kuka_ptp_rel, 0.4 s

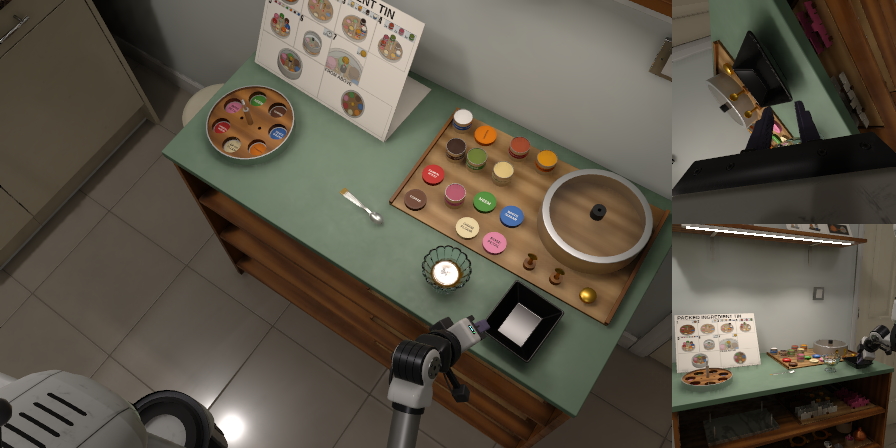R joints 112 57 -84 126 -142 76 -43, 633 -367 72, 61 -36 -71, -49 53 -69, 30. Torso joints 638. Base. Camera 229 -345 1312, 39 23 -89, 35 -93 -9

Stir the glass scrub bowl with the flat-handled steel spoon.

PTP_REL {A1 -6.82, A2 -5.45, A3 -0.24, A4 4.83, A5 -13.55, A6 12.04, A7 20.26}
